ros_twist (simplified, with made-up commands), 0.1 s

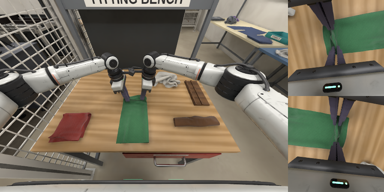R 546 11 906, 0 18 -98, 100 0 0, 2. L 538 104 905, 1 -17 -99, -100 -1 -1, 9. Base. Head 0 49. Camera 148 0 1373, 66 0 -75, 0 -100 0

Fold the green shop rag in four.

right_twist: {linear: {x: -0.053, y: -0.007, z: 0.055}, angular: {x: 0.00, y: 0.00, z: 0.00}}
right_gripper: {position: 0.000}
left_twist: {linear: {x: -0.054, y: -0.006, z: 0.064}, angular: {x: 0.00, y: 0.00, z: 0.00}}
left_gripper: {position: 0.005}
cmd_vel: {linear: {x: 0.000, y: 0.000}, angular: {z: 0.00}}
head: {pan: 0.00, tilt: 0.00}
